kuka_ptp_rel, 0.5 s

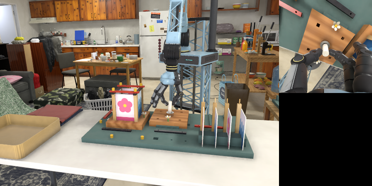R joints -31 41 -4 110 1 28 66, 614 287 133, 3 -2 -100, 78 -62 4, 16, tips 0 -20 175, 30 95 176, 0 18 177, -30 94 176. Torso joints 607. Base. Camera 1642 988 542, -71 -64 -27, -66 75 -3

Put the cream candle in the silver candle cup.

PTP_REL {A1 -0.01, A2 0.28, A3 0.01, A4 -0.03, A5 0.03, A6 -0.23, A7 0.00}
GRIP(0.5)
